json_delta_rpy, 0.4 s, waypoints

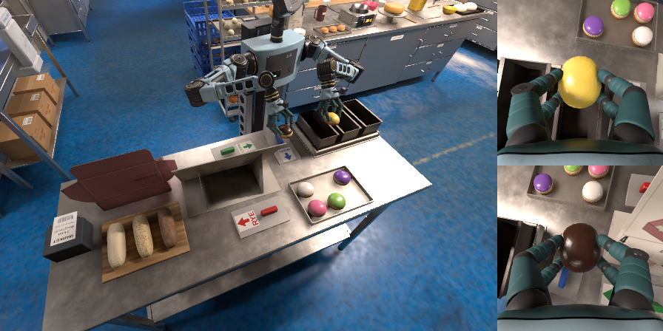R 459 -231 191, 57 10 -81, 6 -99 -8, 44, tips 19 -30 131, 19 30 131, -19 30 131, -19 -30 131. L 500 19 186, 57 -11 -82, -6 -99 9, 45, tips 19 30 131, 19 -31 131, -19 -30 131, -19 30 131. Base. Camera 1007 -766 863, -52 34 -78, 52 85 2

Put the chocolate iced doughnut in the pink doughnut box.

{"right": {"position": {"x": 0.2, "y": 1.3, "z": 0.5}, "grip": 0.38, "thumb": {"thumb_x": 0.0, "thumb_y": 1.1, "thumb_z": -0.6}, "index": {"index_x": 0.0, "index_y": -1.3, "index_z": -0.2}, "middle": {"middle_x": 0.0, "middle_y": -1.8, "middle_z": -0.2}, "ring": {"ring_x": 0.0, "ring_y": 1.8, "ring_z": -0.2}}, "left": {"position": {"x": 0.1, "y": 1.2, "z": 0.1}, "grip": 0.37, "thumb": {"thumb_x": 0.0, "thumb_y": -1.8, "thumb_z": -0.3}, "index": {"index_x": 0.0, "index_y": 1.4, "index_z": -0.2}, "middle": {"middle_x": 0.0, "middle_y": 2.2, "middle_z": -0.5}, "ring": {"ring_x": 0.0, "ring_y": -1.2, "ring_z": -0.2}}, "base": {"forward": -1.0, "left": -4.2, "turn_left": 0.0}}
